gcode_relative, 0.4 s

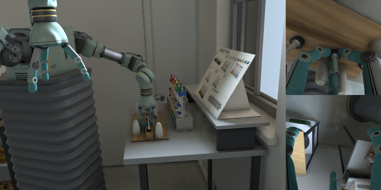R 378 -358 400, 0 0 -100, 0 100 0, 142, tips 0 -82 147, 71 41 147, -71 41 147. L 427 212 48, 0 0 -100, 96 -30 0, 18, tips 0 20 145, 13 -7 145, -15 -9 145. Base. Camera 828 -875 516, -35 90 -27, 94 34 -7

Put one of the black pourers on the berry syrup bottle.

T1 G91 G1 X0.0 Y0.3 Z0.1
T2 G91 G1 X0.4 Y0.4 Z17.6 A0.0 B0.0 C0.0 S2.6
T2 M100 (thumb) 0.0 -1.4 -0.6
T2 M100 (index) -1.6 0.1 -0.7
T2 M100 (middle) 1.5 0.7 -0.7
